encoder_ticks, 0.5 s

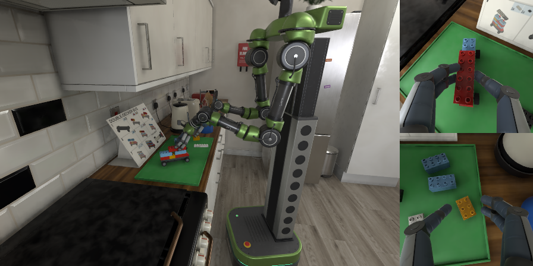R joints -1 -20 125 26 -67 90, 469 -204 972, 54 -25 -80, -27 -96 12, 54, tips 0 -36 145, 12 35 147, -12 35 147. L joints -18 2 109 11 -66 105, 600 103 1011, 59 30 -75, 27 -95 -17, 23, tips 0 20 144, 12 -20 146, -12 -21 146. Torso joints 729. Base. Camera 558 1092 1460, -8 -93 -35, -100 9 0
2032,1823,3471,2348,1290,3068,54,0,-36,145,12,35,147,-12,35,147,1847,2076,3290,2172,1301,3239,23,0,20,144,12,-20,146,-12,-21,146,729,0,0,2048

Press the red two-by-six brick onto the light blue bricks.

2032,1828,3468,2347,1286,3069,54,0,-36,145,12,34,147,-12,34,147,1829,2081,3233,2131,1322,3242,8,0,-6,132,12,3,136,-12,2,138,728,0,0,2048
